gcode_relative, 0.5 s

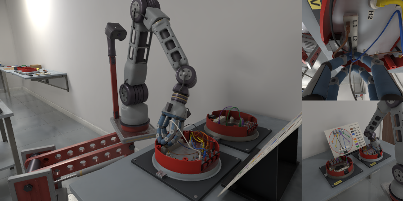R 307 -429 70, -44 -18 -88, 36 -93 1, 3, tips 18 -9 146, 18 10 148, -18 6 148, -18 -4 148. Base. Camera 23 -1037 414, 34 90 -27, 93 -36 -2

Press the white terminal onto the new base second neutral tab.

G91 G1 X3.3 Y1.2 Z1.6 A-3.6 B9.9 C-0.4 S0.0
